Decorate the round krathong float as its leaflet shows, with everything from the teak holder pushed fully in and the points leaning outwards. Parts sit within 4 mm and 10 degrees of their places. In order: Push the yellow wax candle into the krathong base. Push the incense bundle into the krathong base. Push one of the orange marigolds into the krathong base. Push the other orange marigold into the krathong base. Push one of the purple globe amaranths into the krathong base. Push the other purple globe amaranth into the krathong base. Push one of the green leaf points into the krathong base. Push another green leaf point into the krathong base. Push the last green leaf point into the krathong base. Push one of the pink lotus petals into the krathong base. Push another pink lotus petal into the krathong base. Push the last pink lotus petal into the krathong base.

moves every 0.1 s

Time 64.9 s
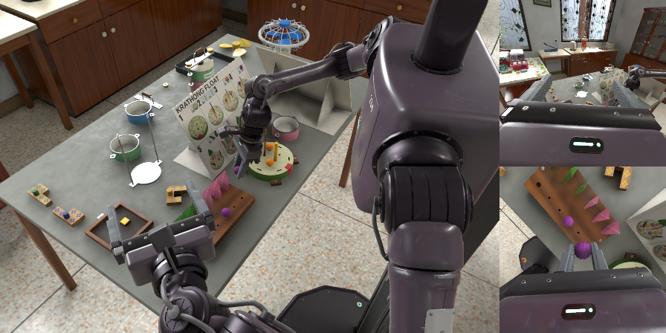C545 R492711462474596490463500593028e573639504 L462606346458507591591499542110e555642276

R528484541500503500500e531468523
R528487542500503500500
R528489542499503500500
R528490542499503500500
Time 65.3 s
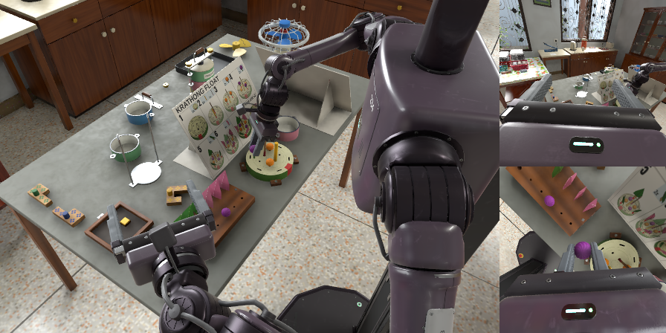C545 R504705480474596490468501595028e587621515 L462606346458507591591499542110e555642276

R528492543500503500500
R528496542500503500500
R528500541500503500500
R528505541500503500500
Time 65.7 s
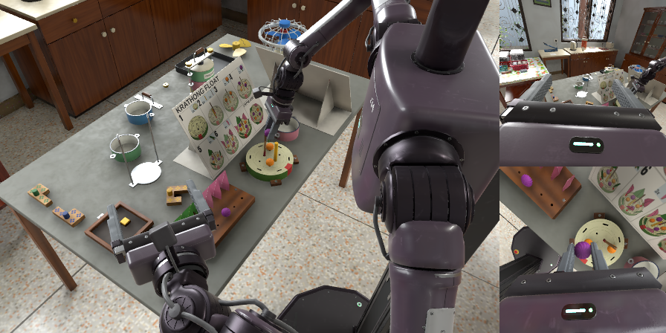C545 R517705499474596492472501596028e587588519 L462606346458507591591499542110e555642276

R527511541500503500500
R524521537500503501500
R521531531501503501500
R515539520501503500500
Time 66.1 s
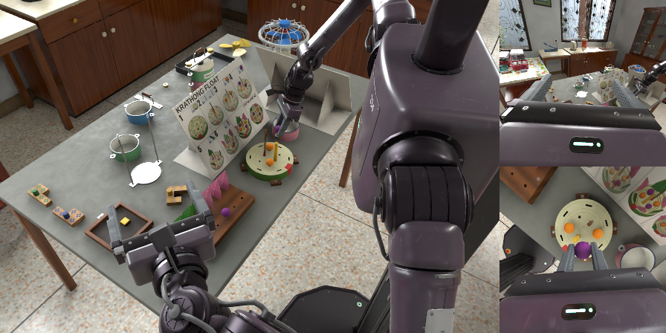C545 R526716514473596493477501597028e586584519 L462606346458507591591499542110e555642276

R509542511500503500500
R504538504
R501532500501501500500
R501525499
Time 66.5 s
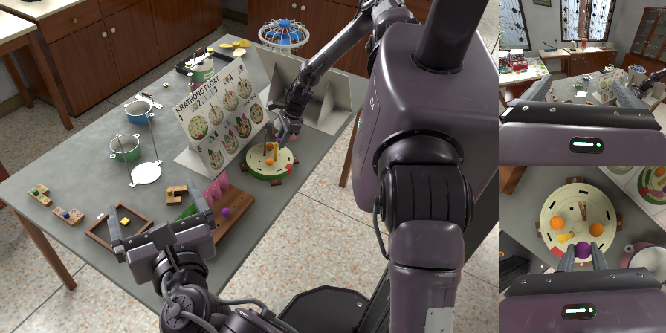C545 R527732515473596493479501598028e592604518 L462606346458507591591499542110e555642276

R501517499
R501509500
hold
R500499499
hold
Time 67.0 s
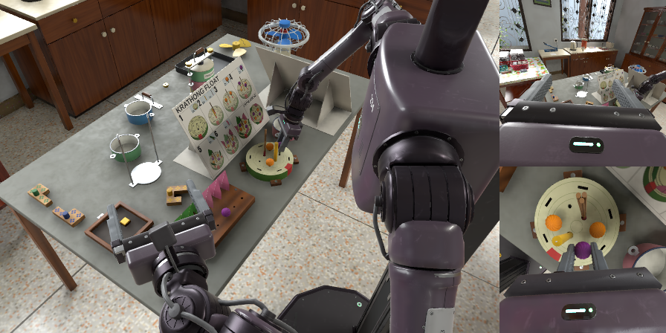C545 R527736516473596494479500598028e593610517 L462606346458507591591499542110e555642276

hold
R501499499
R501500499
R501501499
R501503499
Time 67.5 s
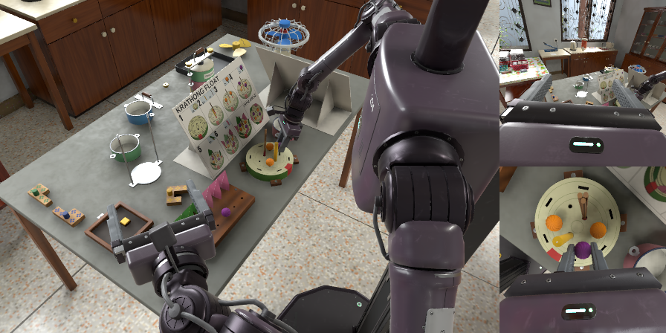C545 R527736515473596494479501598028e593610517 L462606346458507591591499542110e555642276

R501505500
R501507500
R501509500
R501510499
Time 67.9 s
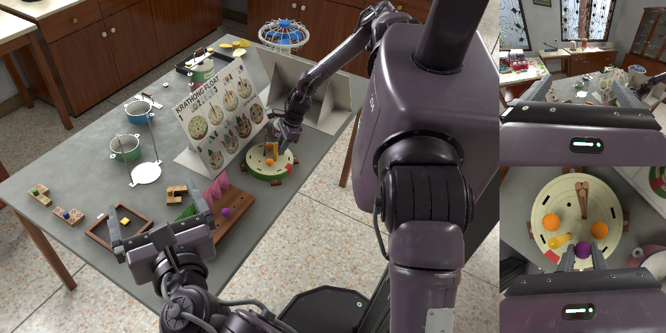C545 R527740515473596494479501598028e594614516 L462606346458507591591499542110e555642276

R501510499
R501507499
R501503500
hold
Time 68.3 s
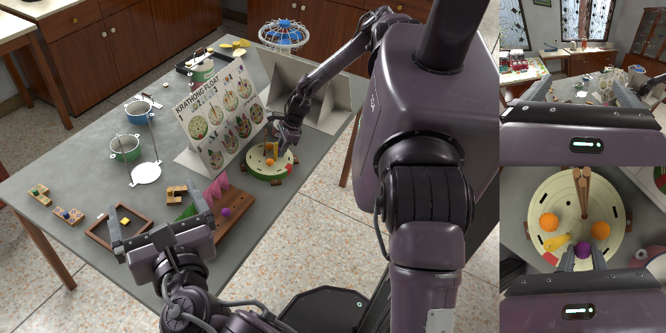C545 R527742515473596494479501598028e594617515 L462606346458507591591499542110e555642276

hold
hold
R501501500500500500511
hold
hold
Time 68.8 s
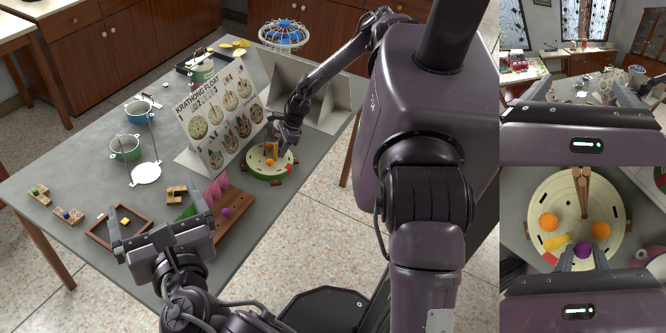C545 R527743515473596494479501598039e594617515 L462606346458507591591499542110e554642276

hold
R502494500
R505485501
R508474500500501500500
